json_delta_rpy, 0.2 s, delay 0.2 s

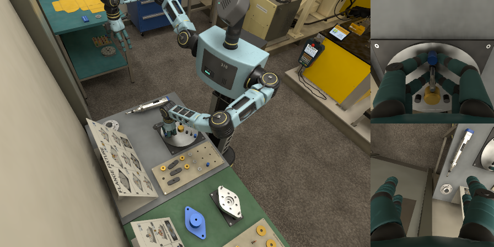R 329 -494 396, 0 0 -100, 0 100 0, 112, tips 19 -66 131, 19 66 131, -19 66 131, -19 -66 131. L 373 -81 26, 0 0 -100, -28 -96 0, 10, tips 18 13 130, 19 -13 131, -19 -6 128, -19 6 128. Base. Camera 845 428 1079, -45 -38 -81, -69 72 5

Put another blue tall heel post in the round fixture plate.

{"left": {"grip": 0.15, "thumb": {"thumb_x": 0.0, "thumb_y": 5.4, "thumb_z": 0.1}, "index": {"index_x": 0.0, "index_y": -3.6, "index_z": 0.1}, "middle": {"middle_x": 0.0, "middle_y": -5.3, "middle_z": 0.1}, "ring": {"ring_x": 0.0, "ring_y": 3.6, "ring_z": 0.1}}}
